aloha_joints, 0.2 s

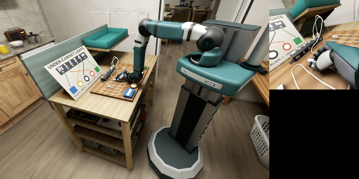R joints 72 81 96 -63 70, 288 -572 28, 74 -44 -50, -51 -86 0, 2, tips 17 35 123, 16 59 124, 6 45 63. Torso joints 822. Base. Camera 696 269 644, -46 -63 -62, -80 60 -2
[1.251, 1.413, 1.669, -1.100, 1.229, 0.02, 0.017, 0.035, 0.123, 0.016, 0.059, 0.124, 0.006, 0.045, 0.063, 0.822, 0.000, 0.000, 0.000]

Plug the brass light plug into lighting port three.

[1.252, 1.372, 1.704, -1.090, 1.222, 0.00, 0.016, 0.037, 0.122, 0.016, 0.057, 0.123, 0.006, 0.045, 0.063, 0.822, 0.000, 0.000, 0.000]
